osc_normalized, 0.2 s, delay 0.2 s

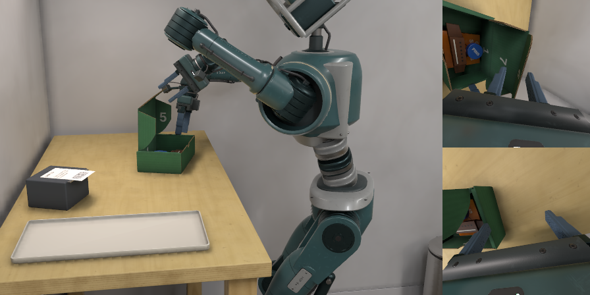R 496 -160 66, 11 22 -97, 19 -96 -19, 110. L 467 28 232, 79 12 -60, 59 9 80, 40. Base. Camera -158 1500 512, 28 -92 -27, -96 -29 0

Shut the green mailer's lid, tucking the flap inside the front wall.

[0.000, 0.000, 0.000, 0.000, 0.000, 0.000, -1.00, 0.130, -0.026, 0.060, -0.148, 0.269, -0.071, 0.27, 0.000, 0.000, 0.000]
